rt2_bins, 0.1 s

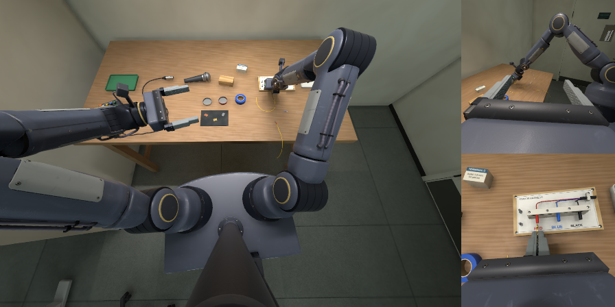R 649 -311 839, 55 -6 -83, -11 -99 0, 2. L 351 78 1129, 21 -98 -7, -98 -21 -2, 110. Camera 28 -7 1510, 36 -4 -93, -12 -99 0

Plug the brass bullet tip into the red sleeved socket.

0 129 128 128 128 128 128 255 128 128 128 128 128 128 0
